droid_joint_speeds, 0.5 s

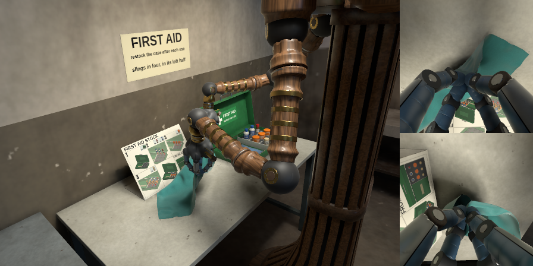R joints 38 48 -95 98 56 -81 -70, 585 -1 1034, -3 23 -97, -65 73 19, 2, tips 0 -9 180, 8 3 182, -2 12 184, -11 -2 184. L joints -59 -31 50 128 29 -94 -43, 434 276 1028, 15 -14 -98, -42 88 -19, 0, tips 0 10 179, 14 -2 179, 2 -9 178, -12 3 177. Torso joints 650. Base. Camera -231 1122 1678, 56 -73 -40, -81 -59 -5

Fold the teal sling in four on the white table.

[0.08, 0.05, 0.01, 0.24, -0.03, -0.03, 0.12, 1.00, 0.000, 0.000, 0.000, 0.000, 0.000, 0.000, 0.000, 0.000, 0.000, 0.000, 0.000, 0.000, -0.28, 0.06, 0.55, -0.03, 0.31, -0.13, -0.52, 1.00, 0.000, 0.000, 0.000, 0.000, 0.000, 0.000, 0.000, 0.000, 0.000, 0.000, 0.000, 0.000, -0.002, 0.000, 0.000, 0.000]
